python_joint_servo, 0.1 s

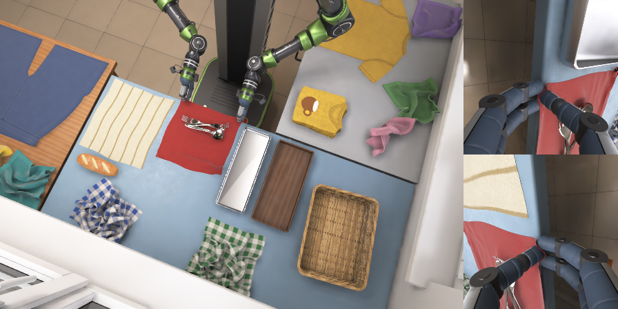R joints -60 -35 105 -88 -58 -73, 333 -115 10, 61 0 -79, -79 0 -61, 0, tips 0 -5 142, 12 6 145, -12 5 144. L joints -50 -39 106 -94 -49 -69, 333 151 10, 62 0 -79, 79 0 62, 0, tips 0 7 146, 12 -6 148, -12 -5 147. Torso joints 655. Base. Camera 784 273 1268, -22 -7 -97, -36 93 1
right.servo_j([-1.051, -0.614, 1.826, -1.536, -1.012, -1.276])
right.gripper.move(0.000)
right.move_thumb(0.000, -0.005, 0.142)
right.move_index(0.012, 0.006, 0.145)
right.move_middle(-0.012, 0.005, 0.144)
left.servo_j([-0.867, -0.682, 1.847, -1.648, -0.849, -1.213])
left.gripper.move(0.000)
left.move_thumb(0.000, 0.007, 0.146)
left.move_index(0.012, -0.006, 0.148)
left.move_middle(-0.012, -0.005, 0.147)
torso.move(0.655)
base.move(0.000, 0.000, 0.000)

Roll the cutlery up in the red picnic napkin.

right.servo_j([-1.051, -0.617, 1.835, -1.532, -1.012, -1.284])
right.move_thumb(0.000, 0.003, 0.138)
right.move_index(0.012, -0.003, 0.141)
right.move_middle(-0.012, -0.001, 0.141)
left.servo_j([-0.873, -0.685, 1.854, -1.642, -0.854, -1.219])
left.move_thumb(0.000, -0.001, 0.143)
left.move_index(0.012, 0.003, 0.144)
left.move_middle(-0.012, 0.002, 0.144)
